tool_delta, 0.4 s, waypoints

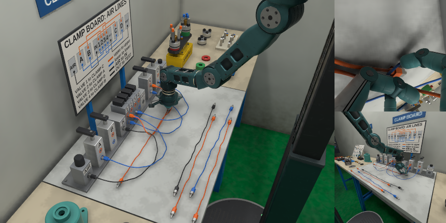R 14 974 1229, 3 82 57, 6 -57 82, 35, tips 0 30 106, 21 12 137, -20 11 136. Base. Camera 973, 0 64 77, 100 0 0

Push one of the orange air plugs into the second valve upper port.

R498500500501500499479t500499500i488493494m508495503 B500500500
